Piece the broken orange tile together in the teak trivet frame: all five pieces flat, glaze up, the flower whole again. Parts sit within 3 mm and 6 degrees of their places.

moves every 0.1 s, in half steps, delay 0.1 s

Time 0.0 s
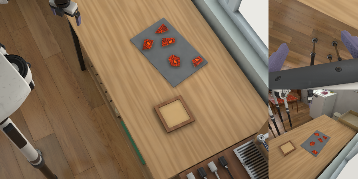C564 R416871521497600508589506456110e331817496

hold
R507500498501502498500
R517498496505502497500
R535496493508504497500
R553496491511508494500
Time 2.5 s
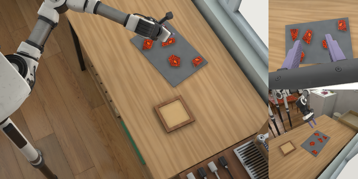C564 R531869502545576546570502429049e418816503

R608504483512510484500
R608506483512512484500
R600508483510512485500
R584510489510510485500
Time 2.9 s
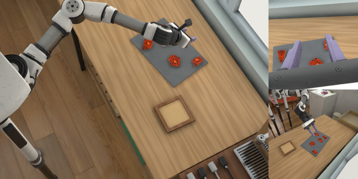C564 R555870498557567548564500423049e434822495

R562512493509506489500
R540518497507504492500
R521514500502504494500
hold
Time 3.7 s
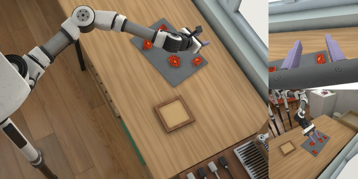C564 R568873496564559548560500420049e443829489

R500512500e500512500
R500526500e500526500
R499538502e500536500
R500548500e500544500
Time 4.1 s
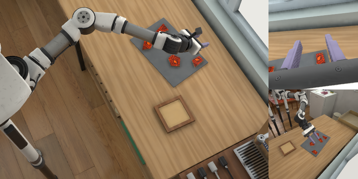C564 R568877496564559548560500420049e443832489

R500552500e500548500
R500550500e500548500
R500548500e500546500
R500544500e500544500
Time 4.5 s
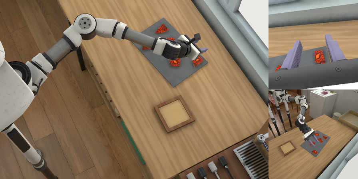C564 R568889496564559548560500420049e443842489

R500542500e500544500
R500542500e500544500
R500544500e500544500
R500544500e500544500
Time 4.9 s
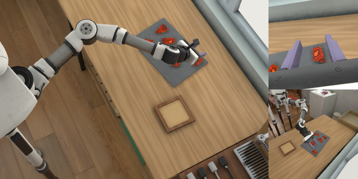C564 R568898496564559548560500420049e443851489

R500542500e500544500
R500544500e500544500
R500544500e500544500
R500540500e500542500
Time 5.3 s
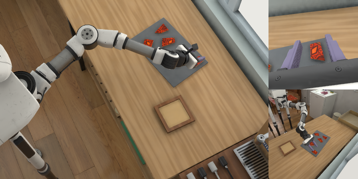C564 R568908496564559549560500420049e443861489

R500530500e500536500
R500516500e500522500
hold
hold
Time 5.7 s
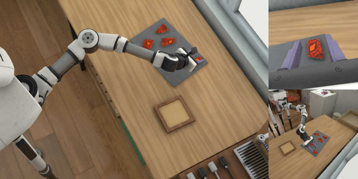C564 R568913496564559548560500420049e443868489

hold
hold
R503520508
R508538515
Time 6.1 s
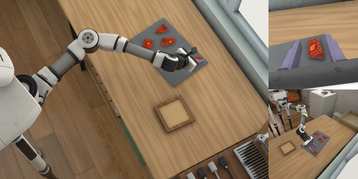C564 R568913496564559548560500420049e443868489

R509548514500502500500
R506544508
R503530503
R500516500
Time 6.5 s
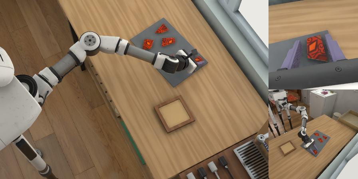C564 R569923499565559548560500420049e444874489

hold
hold
R500500500500500500479
hold
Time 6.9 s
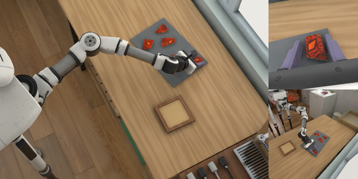C564 R569924499565559548560500420049e444875489

hold
hold
hold
hold
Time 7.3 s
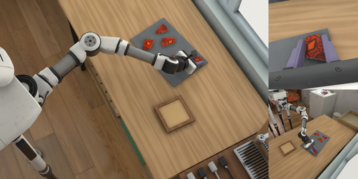C564 R569924499565559548559500420034e444875489

hold
R500500500500500500492
hold
hold
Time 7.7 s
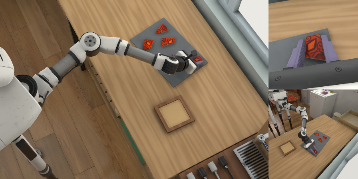C564 R569924499565559548559500420034e444875489

R500490500
R500476497500502500500
R497462492500510500500
R492456485500520500500
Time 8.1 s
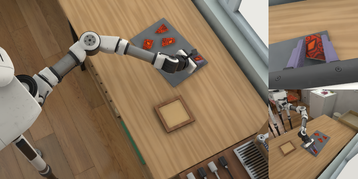C564 R569920498565559547558500419034e444873489

R487460475499528502500
R482468463499534502500
R480478456500536500500
R477482453500538500500e458482527
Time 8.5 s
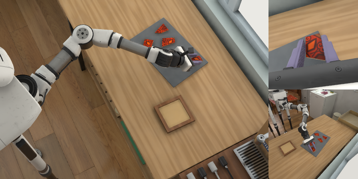C564 R566912492574560532539500408034e437869495

R474486451500538500500e463486524
R474490448500538500500e465492522
R475492446500538500500e467492519
R474496445499538502500e473494516
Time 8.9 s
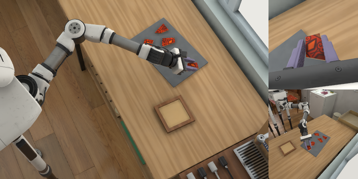C564 R560910481580559510512501401034e429866500

R472498444499536502500e474498515
R471498442500536500500e478502513
R471498442500538500500
R471498442500538500500
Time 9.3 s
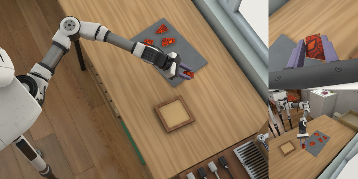C564 R554909469579560488485501401034e424865503

R471500442500538500500
R472500441500538500500
R470502440499538502500
R471502442499538502500
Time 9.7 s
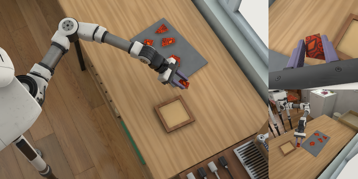C564 R548909456573560467458501409034e421871505

R471502442500538500500
R471504442500538500500
R472504444500538500500
R474506445500538500500
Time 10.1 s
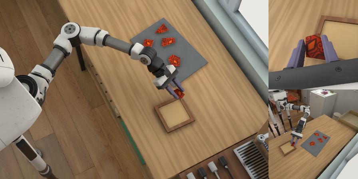C564 R542909443561560447434500425034e422880506

R474508445500536500500
R474510448500536500500
R477512453500536500500
R480516459500534500500
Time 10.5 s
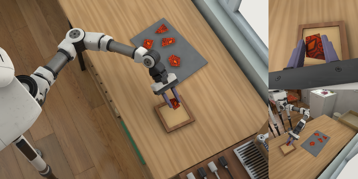C564 R536911432544560433416501445034e427888503

R485520468502526501500
R489522477502520501500
R494520489500512500500
R497516495500506500500
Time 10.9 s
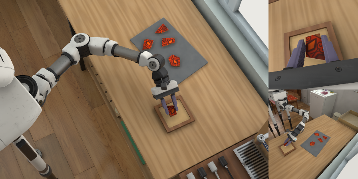C564 R534915425531560426408501462034e432893499

R498510499
hold
hold
hold
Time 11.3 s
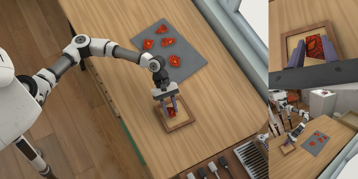C564 R533917425530560426407501463034e432894499

R501500493
R499500483
R497504473
R496506468
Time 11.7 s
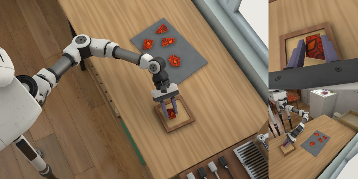C564 R533917423530560426407500463034e433894498

R497510470497500500500
R497514476
R499514486
R500510494
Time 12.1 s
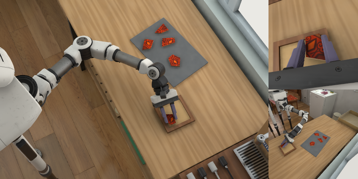C564 R533919417530559425407500463034e434895497

R500510500
R500510500
R498506499
R498502496
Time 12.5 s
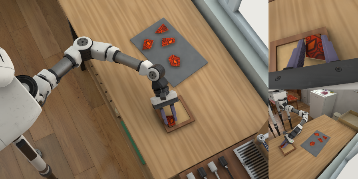C564 R533921417530559425407500463034e434896497

hold
hold
hold
R500500500500500500510
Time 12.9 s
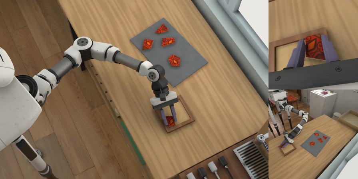C564 R532922416530559425407500463034e434897497

R500500500500500500507
hold
hold
hold
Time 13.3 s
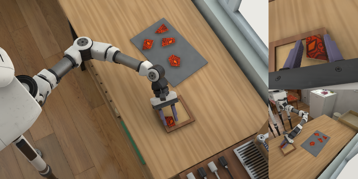C564 R532922416530559425407500463043e434897497

hold
hold
hold
R502490501500498500500
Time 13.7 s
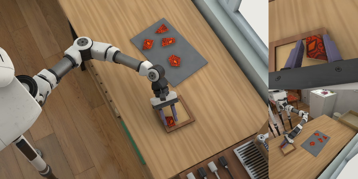C564 R532922416530559425407500463041e434897497

R500478503500494500500
R501468508500488500500
R501468514500480500500
R502472523500470500500
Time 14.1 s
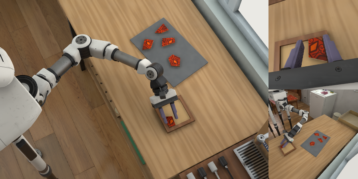C564 R533917417535560427410500457041e433894498

R502476528500464500500
R502480534500464500500
R502484537500464500505
R504490538500462500500
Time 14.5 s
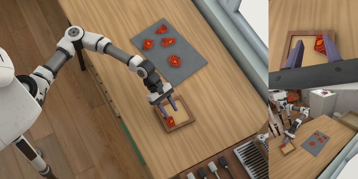C564 R533912424552560439424500435041e426884504

R505490539500462500510
R504492541500462500500
R504494544500462500515
R504494544500462500500
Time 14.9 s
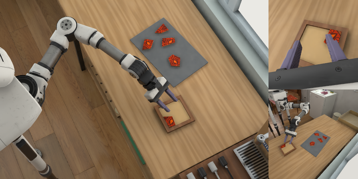C564 R534910434569560458448500414056e418866506

R505496546500462500506
R505496546500460500500
R505498546500460500505
R505498546500462500500
